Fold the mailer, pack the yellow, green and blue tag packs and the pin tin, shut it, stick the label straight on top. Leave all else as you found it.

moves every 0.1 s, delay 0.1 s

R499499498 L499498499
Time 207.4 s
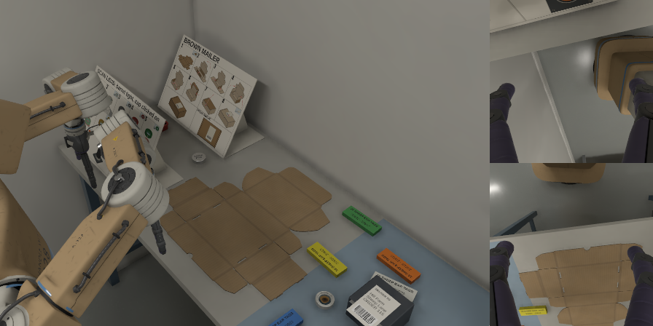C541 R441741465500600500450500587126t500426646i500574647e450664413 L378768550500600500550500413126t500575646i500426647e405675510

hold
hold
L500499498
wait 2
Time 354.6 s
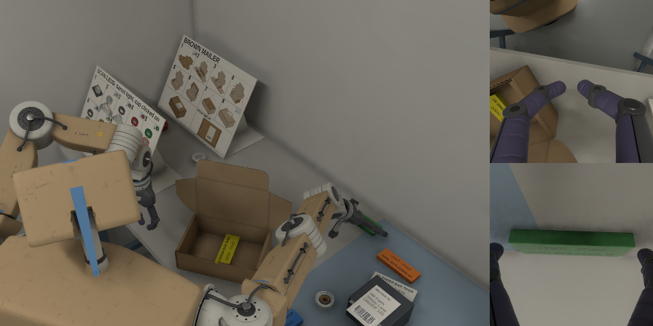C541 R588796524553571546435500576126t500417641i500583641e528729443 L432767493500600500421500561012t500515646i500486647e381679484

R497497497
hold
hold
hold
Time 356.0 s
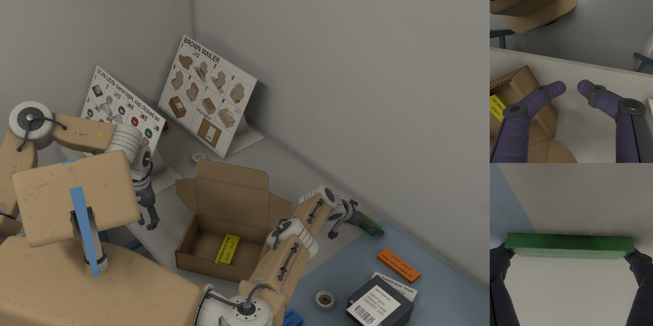C541 R588797524554571546435500576119t500431646i500566646e525732443 L432767493500600500421500561012t500515646i500486647e381679484

Rt500504503i500488503
Rt500511504i500477504
Rt500518504i500469503
Rt500519503
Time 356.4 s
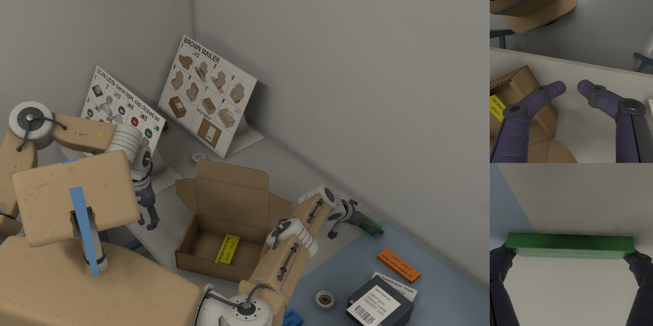C541 R587797524553571546435500576116t500432646i500564647e525732443 L431767493500600500421500561012t500515646i500486647e381679484

Rt500520503i500470502
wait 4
R499497493e514490497
R497489493e527475494
R493477492
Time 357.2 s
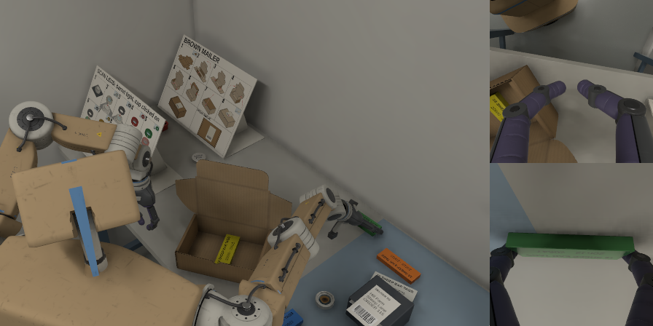C541 R588797524554571546435500576114t500433647i500564647e527730443 L431767493500600500421500561012t500515646i500486647e381679484

R490472486
R485474474499499501500e536469477
R482478463498499502500e539479469
R480477457499499502500e536482467
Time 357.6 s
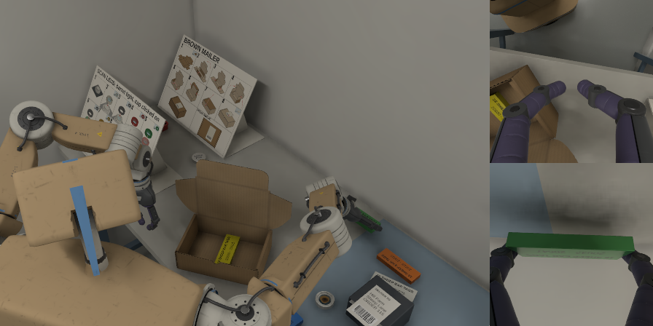C541 R584787518553571546434500575114t500433647i500564647e544714434 L432767493500600500421500561012t500515646i500486647e381679484

R478477453499498502500e529481468
R476478451498498502500
R475480452497498501500
R471481457497497501500e509483481
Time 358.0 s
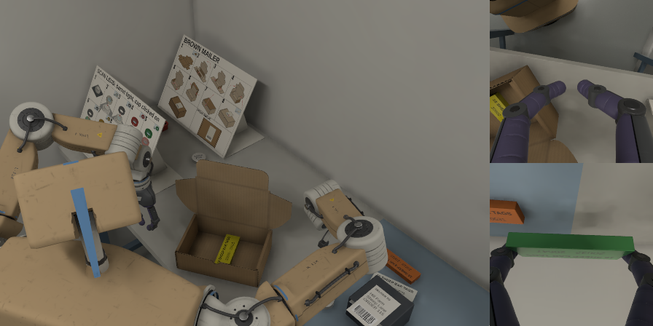C541 R574779498550572547432499573114t500433647i500564647e558706419 L432767493500600500421500561012t500515646i500486647e380679484

R467483460497496502500e503477488
R461486465497494503500e495471496
R456490470496493503500e489469503
R451490474495492503500e482467510
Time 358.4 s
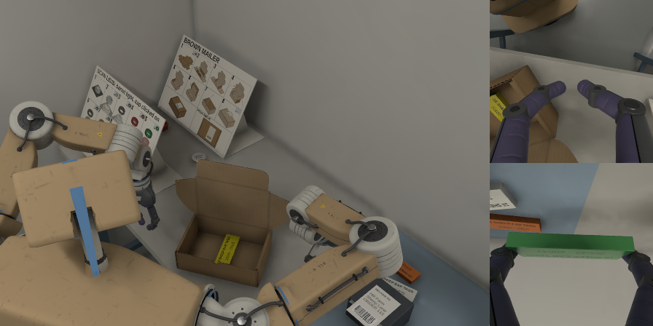C541 R560772481545575549427499568114t500433647i500564647e560697412 L432767493500600500421500561012t500515646i500486647e381679484

R448491477495490502500e479471514
R447493481496490502500e473472518
R447494484496490502500e469473520
R448496491497490502500e466480523
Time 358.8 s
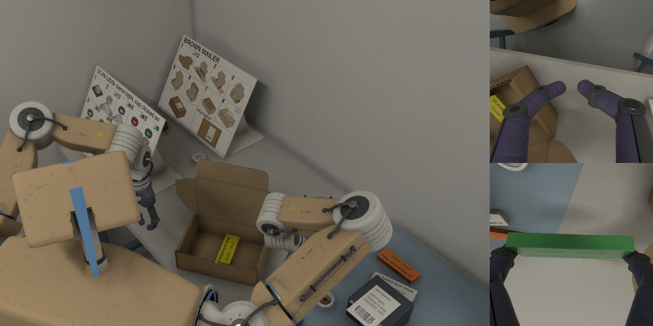C541 R538769472535578551418500557114t500433647i500564647e551683417 L432767493500600500421500561012t500515646i500486647e381679484

R448498499499491501500e457481527
R451501509501492500500e453486528
R452502516503492499500e454496528
R454504522504492499500e459505526
